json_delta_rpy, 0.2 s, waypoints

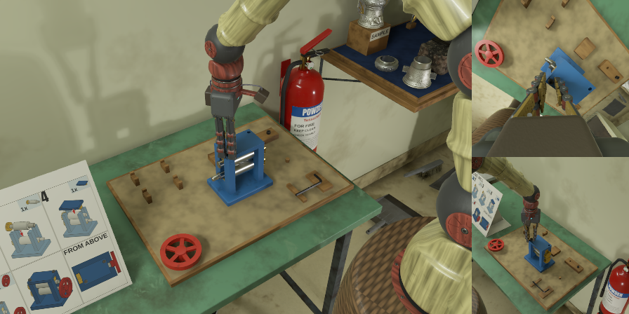R 589 -6 183, 0 0 -100, 54 -84 0, 19. Base. Camera -43 548 880, 56 -51 -65, -69 -73 -2

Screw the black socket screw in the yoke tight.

{"arm": {"position": {"x": -0.1, "y": 0.2, "z": 0.4}, "rotation": {"roll": 0.0, "pitch": 0.1, "yaw": 30.0}}, "base": {"forward": 0.2, "left": 0.0, "turn_left": 0.0}}
